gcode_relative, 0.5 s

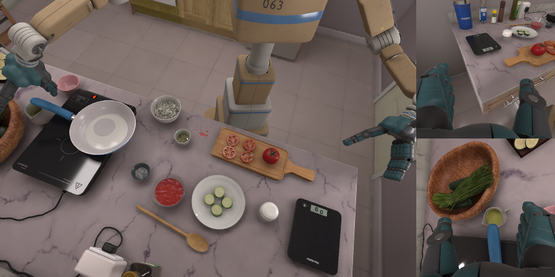R 304 -974 165, 9 -54 -83, -85 40 -35, 156, tips 0 -97 180, 43 93 184, 14 93 184, -14 93 184, -43 93 184. L 580 325 109, 56 -64 -52, -74 -67 3, 156, tips 0 97 180, 43 -93 183, 14 -93 183, -14 -93 183, -43 -93 183. Camera 897 -348 879, -47 7 -88, 6 100 5

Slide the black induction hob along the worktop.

T1 G91 G1 X-5.9 Y-9.3 Z-5.4 A-0.6 B-0.1 C0.6 S156.4
T2 G91 G1 X0.3 Y-0.1 Z-0.2
